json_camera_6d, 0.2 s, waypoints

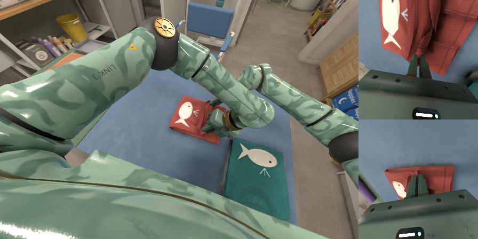R 163 -77 573, -44 31 85, 83 50 25, 4. L 113 44 500, -44 30 85, 83 50 25, 8. Base. Camera 1299, 0 -50 -87
{"right": {"position": [0.163, -0.077, 0.573], "rotation": [0.344, -0.811, 0.473, 0.831, 0.497, 0.248], "gripper": 0.004}, "left": {"position": [0.113, 0.044, 0.500], "rotation": [0.346, -0.814, 0.466, 0.829, 0.498, 0.253], "gripper": 0.008}, "base": [0.000, 0.000, 0.000]}

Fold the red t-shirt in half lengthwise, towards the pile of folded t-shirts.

{"right": {"position": [0.169, -0.073, 0.575], "rotation": [0.345, -0.812, 0.472, 0.831, 0.498, 0.249], "gripper": 0.000}, "left": {"position": [0.119, 0.047, 0.503], "rotation": [0.346, -0.814, 0.467, 0.832, 0.496, 0.248], "gripper": 0.007}, "base": [0.000, 0.000, 0.000]}
